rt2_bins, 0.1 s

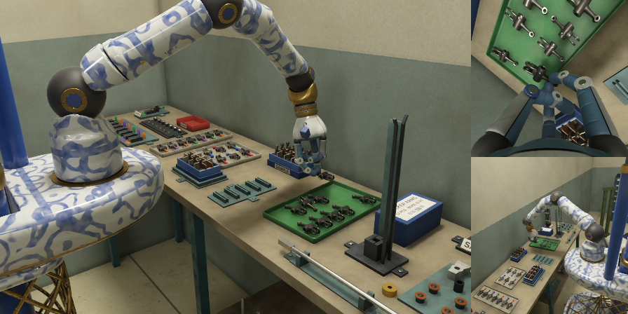R 600 -141 69, -1 -29 -96, -18 94 -28, 15, tips 0 29 102, 8 3 143, -8 3 144. Base. Camera -178 -898 539, 53 77 -37, 81 -58 -4

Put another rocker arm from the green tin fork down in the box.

0 119 144 132 133 142 141 255 128 128 128 128 128 128 128 128 128 128 128 128
